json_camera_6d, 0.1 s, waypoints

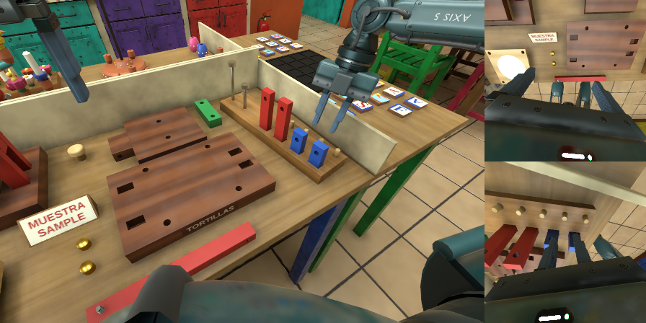R 186 -86 510, -19 79 59, 84 44 -31, 30. L -243 -70 247, 0 70 71, 96 -20 20, 110. Base. Head -16 46. Camera 413, 0 -70 -71
{"right": {"position": [0.186, -0.086, 0.510], "rotation": [0.504, -0.438, 0.744, 0.843, 0.436, -0.314], "gripper": 0.030}, "left": {"position": [-0.243, -0.070, 0.247], "rotation": [-0.280, -0.686, 0.671, 0.960, -0.200, 0.196], "gripper": 0.110}, "base": [0.000, 0.000, 0.000], "head": [-0.283, 0.795]}

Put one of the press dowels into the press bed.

{"right": {"position": [0.195, -0.082, 0.531], "rotation": [0.701, -0.304, 0.645, 0.685, 0.540, -0.490], "gripper": 0.030}, "left": {"position": [-0.243, -0.070, 0.247], "rotation": [-0.280, -0.686, 0.672, 0.960, -0.200, 0.196], "gripper": 0.110}, "base": [0.000, 0.000, 0.000], "head": [-0.277, 0.793]}
